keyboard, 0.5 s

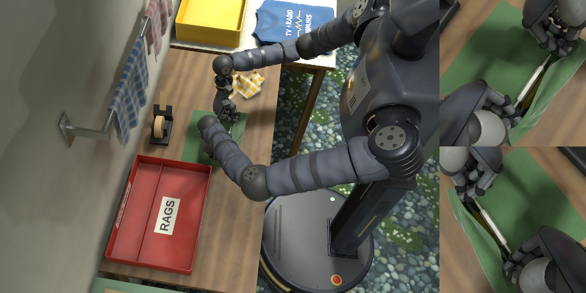R 100 1272 955, 66 74 -11, -73 61 -30, 0, tips 14 47 122, 20 54 125, 4 52 124, -12 48 122, -28 50 109. L 74 1271 808, 66 74 -12, 59 -61 -53, 0, tips 14 -60 116, 23 -48 123, 3 -59 125, -12 -51 122, -28 -53 110. Base. Camera 2099, 3 84 54, 100 -3 0

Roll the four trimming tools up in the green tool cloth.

R> a23 f6 w3 k1 l9 L> a23 f7 w4 k1 q1 l9
